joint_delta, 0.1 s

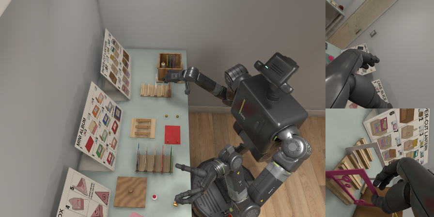R joints -19 12 50 132 6 -75 -23, 209 -580 112, -15 -56 -82, 92 -37 9, 15, tips 15 32 124, 23 62 125, 7 62 125, -10 40 66, -21 39 60. L joints 46 16 -19 129 -14 -85 114, 535 189 496, 90 -43 0, -43 -90 -5, 96, tips 15 12 123, 21 -106 124, 4 -106 125, -13 -107 122, -28 -104 102. Torso joints 337. Base. Camera 746 507 1393, -25 -56 -79, -92 40 1

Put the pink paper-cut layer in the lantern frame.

R486501492492497518512501t500500500i500500500m500500500r500500500l500500500 Lt500500500i500500500m500500500 B500500500
